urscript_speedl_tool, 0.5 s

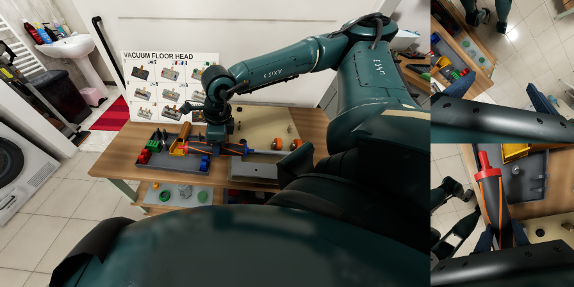R 3 351 292, -1 100 1, 5 -1 100, 38. L -357 138 83, 0 100 0, -82 0 -57, 110. Base. Head -34 49. Camera 1301, 0 75 66, 100 0 0

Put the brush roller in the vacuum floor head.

speedl(in_tool([0.000, 0.000, 0.000, 0.00, 0.00, 0.00]), a=5) # right
rq_move(189) # right
speedl(in_tool([0.000, 0.000, 0.000, 0.00, 0.00, 0.00]), a=5) # left
rq_move(0) # left
set_base([0.034, 0.046, -0.025])
set_head([0.00, 0.00])
